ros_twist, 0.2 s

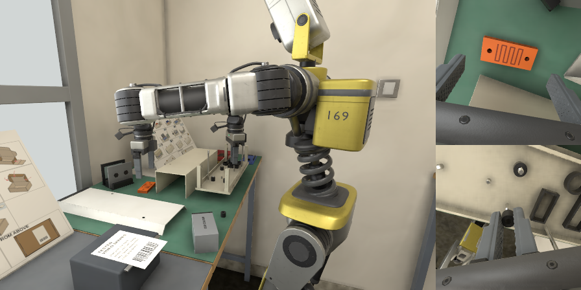R 325 -85 91, 0 0 -100, 77 -64 0, 14. L 538 193 77, 0 -1 -100, 51 -86 0, 100. Base. Camera -167 676 368, 59 -78 -23, -79 -61 2

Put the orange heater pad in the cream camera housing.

right_twist: {linear: {x: 0.000, y: 0.000, z: 0.000}, angular: {x: 0.00, y: 0.00, z: 0.00}}
right_gripper: {position: 0.010}
left_twist: {linear: {x: 0.004, y: 0.001, z: -0.041}, angular: {x: 0.01, y: 0.02, z: 0.03}}
left_gripper: {position: 0.100}
cmd_vel: {linear: {x: 0.000, y: 0.000}, angular: {z: 0.00}}
